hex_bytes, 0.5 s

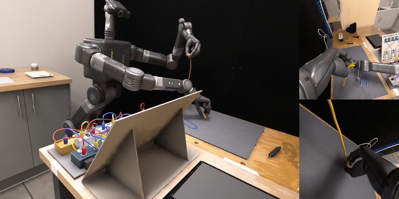R 363 399 1002, 29 94 -19, 92 -21 33, 7, tips 15 34 124, 24 56 125, 6 56 125, -10 43 56, -22 42 51. L 247 65 1108, -29 85 -44, -82 2 57, 9, tips 15 -35 124, 24 -59 125, 6 -58 124, -10 -43 56, -22 -42 51. Base. Camera 1292, 3 32 95, 100 -8 0

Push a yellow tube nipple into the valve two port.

79083C6D580E7F9818FFF8008008008008008008008008008008008008008008006AE7CC98F6D37A0C34FFF800800800800800800800800800800800800800800800800800800
